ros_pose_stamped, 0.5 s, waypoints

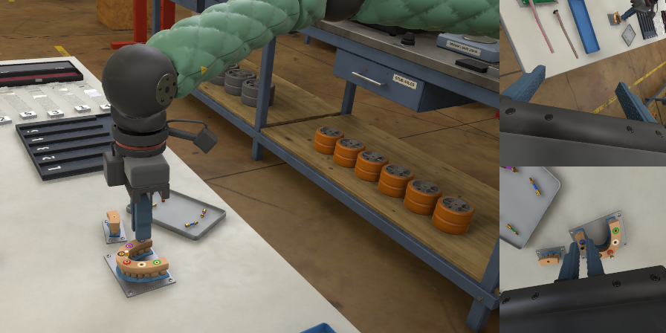R 922 -546 851, 0 0 -100, 32 95 0, 12. L 799 32 1055, 26 -69 -68, -65 -64 40, 110. Camera 1231 -39 1255, -63 -63 -45, -73 67 9
right_pose: {position: {x: 0.9221, y: -0.5458, z: 0.8511}, orientation: {x: 0.161, y: 0.987, z: 0.000, w: 0.000}}
right_gripper: {position: 0.0121}
left_pose: {position: {x: 0.7990, y: 0.0322, z: 1.0553}, orientation: {x: 0.871, y: -0.282, z: 0.253, w: 0.313}}
left_gripper: {position: 0.1100}

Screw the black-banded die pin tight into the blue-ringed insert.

right_pose: {position: {x: 0.9222, y: -0.5462, z: 0.8509}, orientation: {x: 0.000, y: 1.000, z: 0.002, w: -0.002}}
right_gripper: {position: 0.0027}
left_pose: {position: {x: 0.7991, y: 0.0320, z: 1.0552}, orientation: {x: 0.870, y: -0.282, z: 0.254, w: 0.313}}
